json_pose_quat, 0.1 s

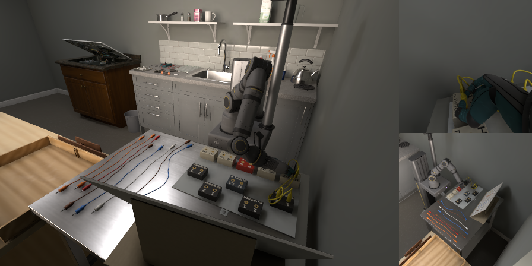R 346 310 150, -65 45 -61, 50 86 9, 2, tips 16 28 90, 16 48 92, 5 38 53. Base. Camera 1004 281 621, -78 -40 -49, -47 88 1
{"arm": {"position": [0.346, 0.310, 0.150], "rotation": [0.414, -0.215, -0.871, -0.155], "gripper": 0.002, "thumb": [0.016, 0.028, 0.090], "index": [0.016, 0.048, 0.092], "middle": [0.005, 0.038, 0.053]}, "base": [0.000, 0.000, 0.000]}

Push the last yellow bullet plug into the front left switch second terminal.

{"arm": {"position": [0.345, 0.310, 0.142], "rotation": [0.409, -0.207, -0.872, -0.171], "gripper": 0.001, "thumb": [0.017, 0.048, 0.079], "index": [0.019, 0.028, 0.078], "middle": [0.005, 0.037, 0.053]}}
